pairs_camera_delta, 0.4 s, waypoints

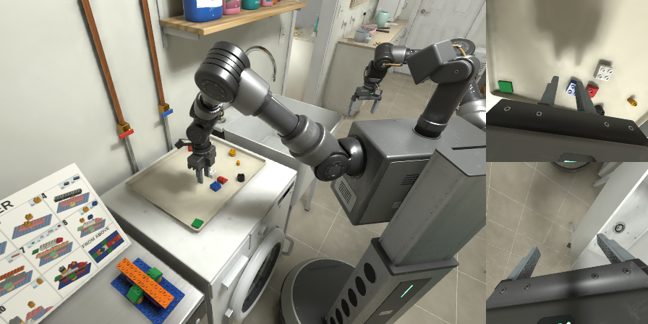R 587 -250 1269, -3 77 63, -99 7 -14, 110. L -149 57 970, -4 78 63, 48 -54 69, 33. Base. Camera 733, 3 -77 -63

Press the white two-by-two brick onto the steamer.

R: position x=+0 y=+0 z=+0 rotation rx=-0.1 ry=+0.0 rz=+0.0 | L: position x=+16 y=-38 z=+67 rotation rx=+0.5 ry=-0.3 rz=-0.5 | base forward=+0 left=+0 turn_left=+0.0
